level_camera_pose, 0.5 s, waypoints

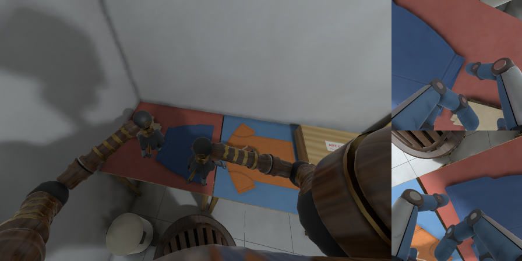R 26 830 311, 0 100 0, -22 0 98, 46, tips 0 -33 179, -26 0 113, 0 32 179, -136 0 162. L -235 819 447, 0 100 0, -60 0 -80, 50, tips 0 35 179, -26 0 113, 0 -35 179, -139 0 161. Base. Camera 933, 0 81 58, 100 0 0
R507707328500600500478500598046t500500500i500500500m500500500r500500500 L441705362500600500440500420050t500500500i500500500m500500500r500500500 B500500500

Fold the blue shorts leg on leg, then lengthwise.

R506720328500600499477500597045i501500500r498500498 L442719363500600500443500418050i500500501r500500499
